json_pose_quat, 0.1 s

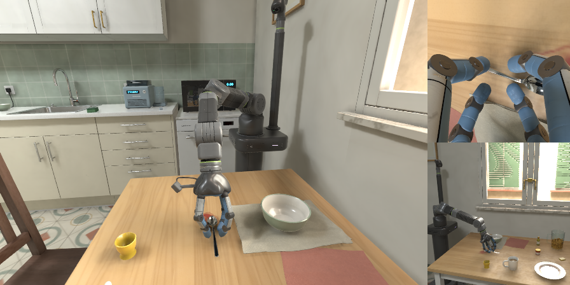R 699 -286 23, 42 0 -91, -64 71 -30, 34, tips 0 -25 147, 25 0 147, 0 25 146, -25 0 147. Camera 1134 -324 401, -95 9 -30, 10 99 -2
{"arm": {"position": [0.699, -0.286, 0.023], "rotation": [0.200, -0.374, 0.902, -0.083], "gripper": 0.034, "thumb": [0.000, -0.025, 0.147], "index": [0.025, 0.000, 0.147], "middle": [0.000, 0.025, 0.146], "ring": [-0.025, 0.000, 0.147]}}

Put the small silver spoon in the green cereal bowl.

{"arm": {"position": [0.699, -0.286, 0.016], "index": [0.025, 0.000, 0.146], "middle": [0.000, 0.024, 0.147]}}
